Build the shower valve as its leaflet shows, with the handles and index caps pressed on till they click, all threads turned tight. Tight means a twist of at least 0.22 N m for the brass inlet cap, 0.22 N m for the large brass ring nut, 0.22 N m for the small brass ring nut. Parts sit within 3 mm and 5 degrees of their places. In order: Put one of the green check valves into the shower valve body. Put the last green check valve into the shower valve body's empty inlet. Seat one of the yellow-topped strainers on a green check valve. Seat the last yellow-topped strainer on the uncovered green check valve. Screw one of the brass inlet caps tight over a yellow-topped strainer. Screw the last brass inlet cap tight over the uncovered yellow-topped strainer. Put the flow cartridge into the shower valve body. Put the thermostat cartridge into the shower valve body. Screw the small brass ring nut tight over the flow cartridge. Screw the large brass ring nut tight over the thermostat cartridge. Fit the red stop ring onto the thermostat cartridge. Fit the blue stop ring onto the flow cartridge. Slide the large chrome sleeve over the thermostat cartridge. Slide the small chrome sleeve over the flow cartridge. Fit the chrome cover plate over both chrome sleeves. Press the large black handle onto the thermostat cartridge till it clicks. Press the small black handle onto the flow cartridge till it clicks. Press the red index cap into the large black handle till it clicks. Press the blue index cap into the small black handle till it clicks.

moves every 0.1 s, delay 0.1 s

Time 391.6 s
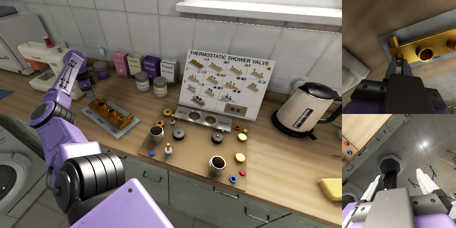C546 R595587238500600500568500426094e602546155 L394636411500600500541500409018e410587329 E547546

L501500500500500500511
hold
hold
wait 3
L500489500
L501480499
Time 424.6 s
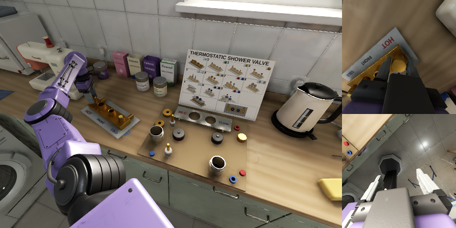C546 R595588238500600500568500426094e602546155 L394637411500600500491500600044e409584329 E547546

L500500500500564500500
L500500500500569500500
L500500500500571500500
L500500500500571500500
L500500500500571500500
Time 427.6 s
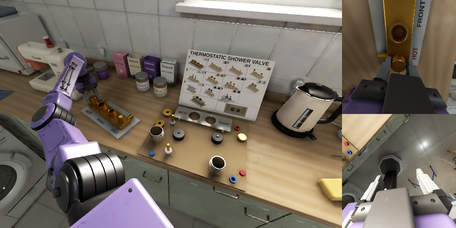C546 R595588238500600500567500426094e602546155 L394638411500600500435500424044e410589329 E547546

L500499500500429500500e499496501
L500499500499429500500
L500500500499429500500
L500500500500429500500e500499501
L500500500500429500500
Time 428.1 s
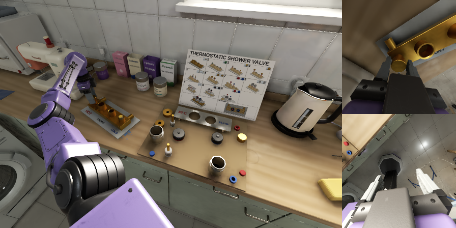C546 R595588238500600500568500426094e602546155 L394638411500600500532500405044e410587329 E547546

L500500499500429500500
L500500499500429500500
L500500500500429500500
L501499500500429500500
L500500500500429500500
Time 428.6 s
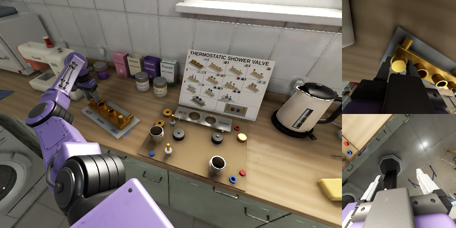C546 R595588238500600500568500426094e602546155 L394638411500600500598500479044e409586329 E547546

L500500500500429500500e500499500
L500499500500429500500
L500499500500429500500
L500499500500429500500
L500500500500429500500
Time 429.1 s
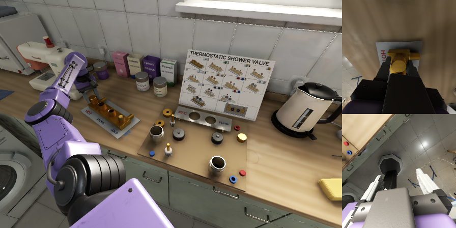C546 R595588238500600500568500426094e602546155 L394638411500600500568500573044e409585329 E547546

L500500500500433500500
L500500499500452500500
hold
hold
L500500500
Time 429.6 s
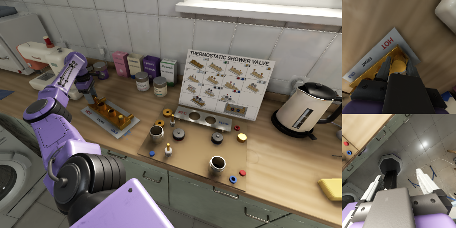C546 R595588238500600500567500426094e602546155 L394638411500600499493501600044e409583329 E547546

hold
hold
L500500500500522500482
L500500500500545500500e501505499
L500500500500564500500
L500500500500569500500
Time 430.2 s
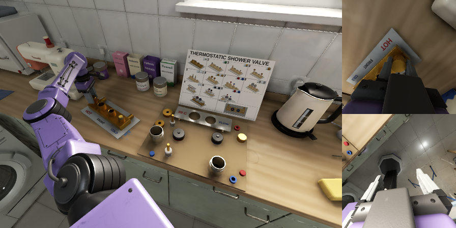C546 R595588238500600500568500426094e602546155 L394638411500600500511500599037e409584329 E547546

L500500500500570500500
L500500500500570500500
L500500500500571500500
L500500500500571500500
L500500499500571500500
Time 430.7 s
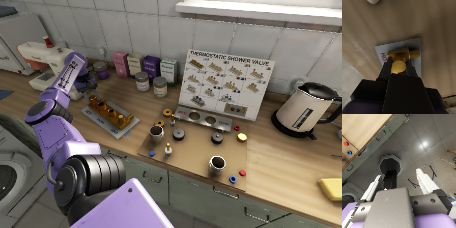C546 R595588238500600500568500426094e602546155 L394638411500600500590500543037e409585329 E547546

L500500499500570500500e500506500
L500500499500570500500
L500500499500570500500
L500500499500571500500
L500500499500571500500
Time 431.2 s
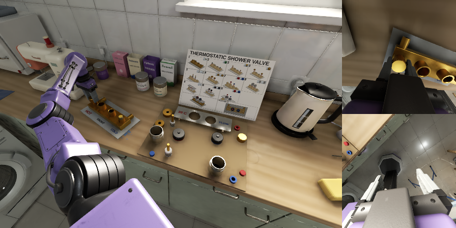C546 R595588238500600500567500426094e602546155 L394638411500600500584500445037e409587328 E547546

L500500499499571500500
L500500499499570500500e503504502
L500500499499570500500
L500500499499570500500
L500500499499571500500
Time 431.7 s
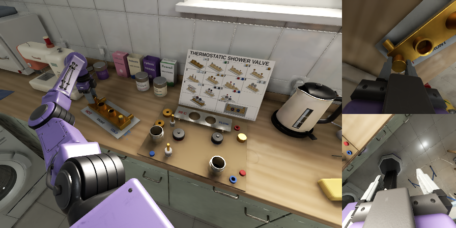C546 R595588238500600500567500426094e602546155 L394638411500600500496500400037e410588329 E547546

L500500499500571500500
L500500499500570500500
L500500500500569500500e502504501
L500500500500561500500
L500500500500552500500
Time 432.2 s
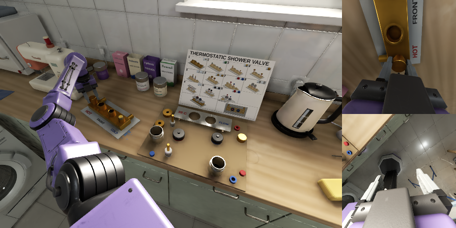C546 R595588238500600500568500426094e602546155 L394638411500600500413500451037e410589329 E547546

L500499499500541500500
L500499499500532500500
L500499499500524500500
L500499500500517500500
L500500500500510500500
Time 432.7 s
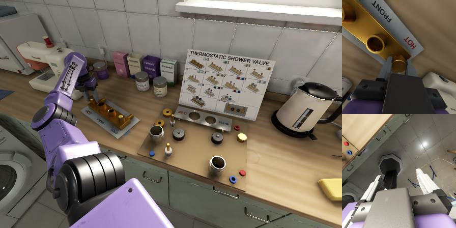C546 R595588238500600500567500426094e602546155 L394638411500600500400500507038e411589329 E547546

hold
hold
hold
L500500500500477500510
L500500500500453500507e500500499
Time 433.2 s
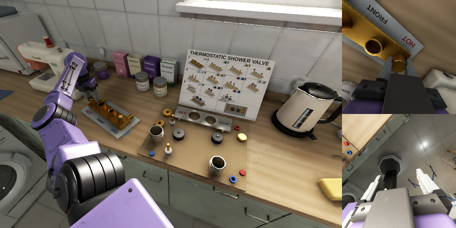C546 R595588238500600500568500426094e602546155 L394638411500600500401500515037e411589329 E547546

L500500500500433500500
L500499500500427500500
L500499500500426500500
L500499500500430500500e500500499
L500500499500450500500
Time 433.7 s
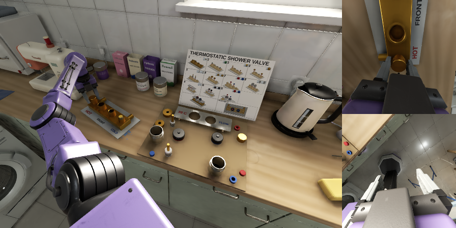C546 R595588238500600500568500426094e602546155 L394638411500600500430500428044e410588329 E547546

L500500499500473500500
hold
hold
L500500500
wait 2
L501500500500516500482
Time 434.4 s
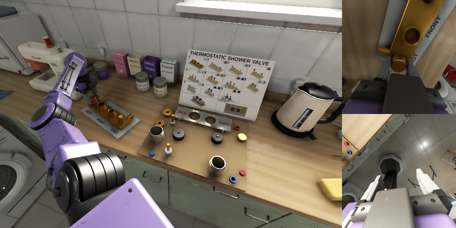C546 R595588238500600500568500426094e602546155 L394638411500600500458500409044e410589329 E547546

L501500500500533500500
L500500500500546500500
L500500499500549500500
L500500500500539500500
L500499499500526500500
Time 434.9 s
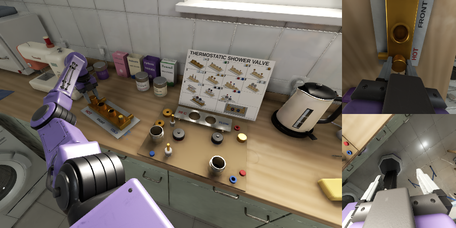C546 R595588238500600500567500426094e602546155 L394638411500600500425500434038e410588329 E547546

hold
L500499500500506500500
hold
hold
hold
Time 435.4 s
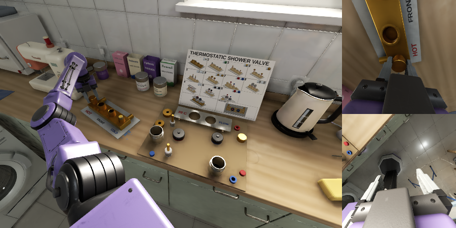C546 R595588238500600500567500426094e602546155 L394638411500600500412500452037e410588329 E547546

hold
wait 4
L500499499500501500510
hold
hold
hold
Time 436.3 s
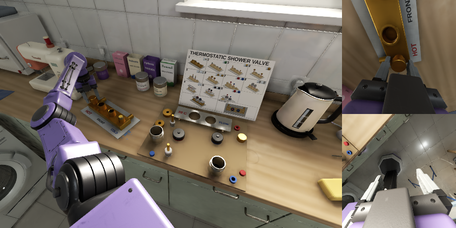C546 R595588238500600500568500426094e602546155 L394638411500600500412500453047e410589329 E547546

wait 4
L501500500
hold
hold
L500490500
L500479500
L501470500
L504469498
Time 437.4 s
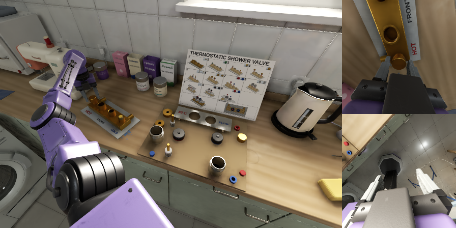C546 R595588238500600500567500426094e602546155 L394634411500600500412500453047e410588329 E547546

L514477494500499500500
L527488490500497500500
L544496483500496500500e490521483
L559499478500495500500
L571500474499495500500
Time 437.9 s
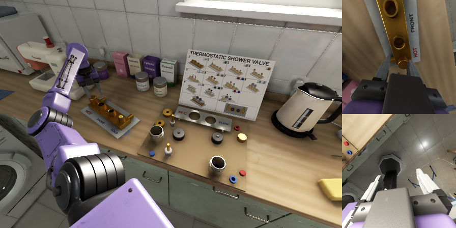C546 R595588238500600500567500426094e602546155 L404627408500600501413500450047e408590326 E547546

L578501471499494500500
L581501470499494499500
L581501469499494499500
L581501470499494499500e500493503
L582501470499494499500e504490509
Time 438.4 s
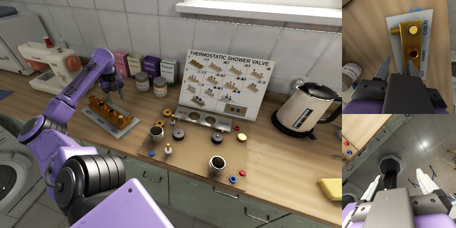C546 R595588238500600500567500426094e602546155 L436627396499600501418500443047e404593321 E547546

L582501470499494499500e508487515
L582500470499494499500
L582501470499494499500
L582501471499493499500
L582501471499493499500
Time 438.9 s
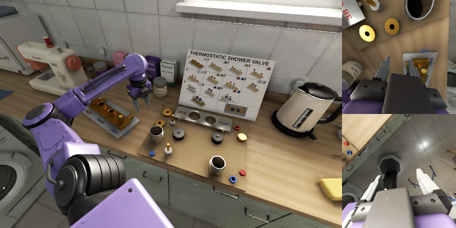C546 R595588238500600500567500426094e602546155 L470626384499600501423500436047e408587327 E547546

L582501471499493499500
L582500471499494499500
L582500472499494499500
L582500472500494498500
L582501473500494498500
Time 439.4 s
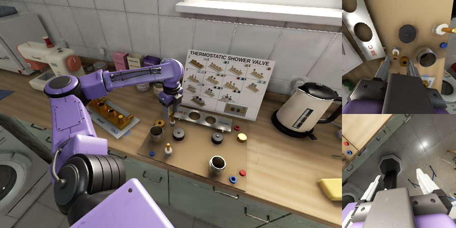C546 R595588238500600500567500426094e602546155 L503627372499600500429499429047e423572341 E547546

L582501473500494498500
L582500474500494499500e575472515
L583500474500494499500e578478509
L584500475500493499500e581485503
L584501476500493499500
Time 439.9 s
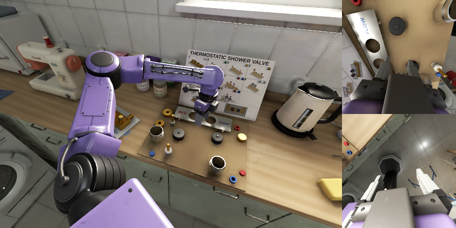C546 R595588238500600500567500426094e602546155 L537627361499600500436499423047e453558349 E547546

L584501477500494499500
L582501480500494498500
L578504484500494498500e574508479
L565514491500495498500
L551525498501496499500
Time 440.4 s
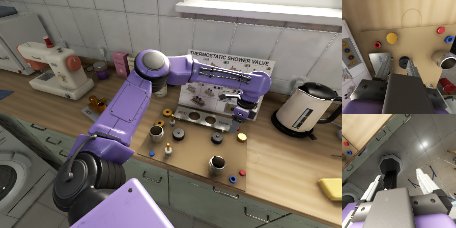C546 R595588238500600500567500426094e602546156 L571627353499600499443499418047e486555344 E547546

L532529503
L518525504
L507515503
hold
L500502501500500499500
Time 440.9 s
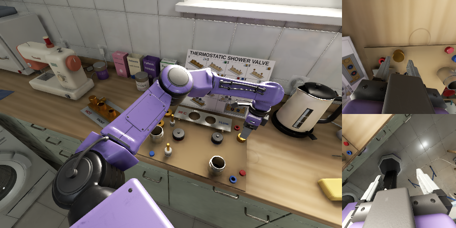C546 R595588238500600500568500426094e602546155 L582637353499600500445499416047e501563338 E547546

hold
hold
hold
L500501500
L500504500
L500512500
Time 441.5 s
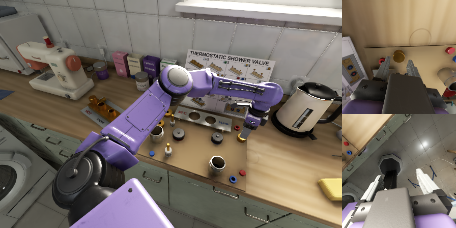C546 R595588238500600500568500426094e602546155 L582637353500600500445500416047e501563339 E547546

L500519501
L500522501
L501520500
L500518500
L500516499e501511501
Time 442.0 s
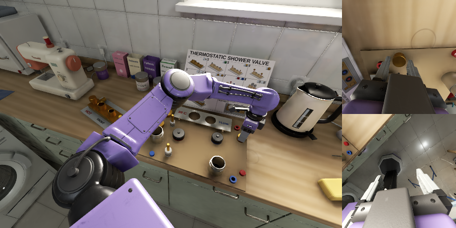C546 R595588238500600500567500426094e602546155 L582644354499600500445500416047e502567338 E547546

L500511500
L500506500
hold
hold
hold
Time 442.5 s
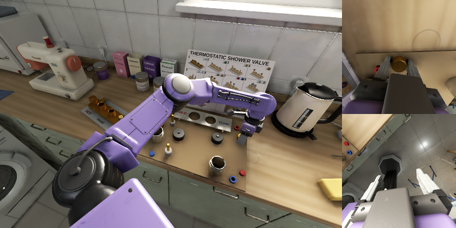C546 R595588238500600500568500426094e602546155 L582648353500600500445500416047e503570338 E547546

L500500500500500500479
hold
hold
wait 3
L500490500
L499478500500499500500
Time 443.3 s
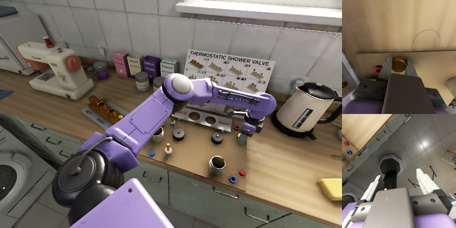C546 R595588238500600500567500426094e602546155 L582648354500600500445500416037e503570339 E547546

L494459501500496500500
L486447502500490500500
L471446504500480500500e466464511
L456455507500469500500e454465514
L439471510499457500500e441468516
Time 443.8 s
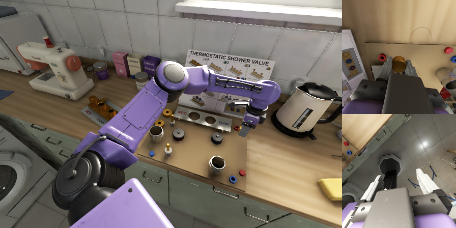C546 R595588238500600500568500426094e602546155 L578633354500600500454501411037e497560340 E547546

L427486512499448500500e432471513
L420495512499443501500e427477510
L417499512499440501500e426483505
L416499512499440501500e425489500
L416500512499440501500e423495495
